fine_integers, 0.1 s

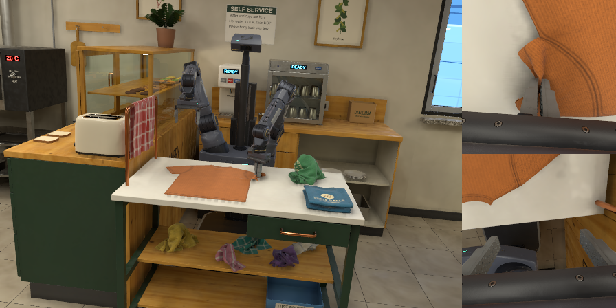R 343 -262 1013, 0 0 -100, 0 -100 0, 110. L 498 157 801, 0 0 -100, -51 -86 0, 4. Base. Camera 2495 270 1452, -96 -12 -27, -14 99 6
34272,-26250,101285,-31399,-4,-8,11000,49755,15718,80098,-30272,8373,-8,368,0,0,0

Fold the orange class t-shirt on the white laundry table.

34253,-26258,101300,-31399,-3,-20,11000,49696,15519,81533,-30273,8379,8,346,7,-7,1
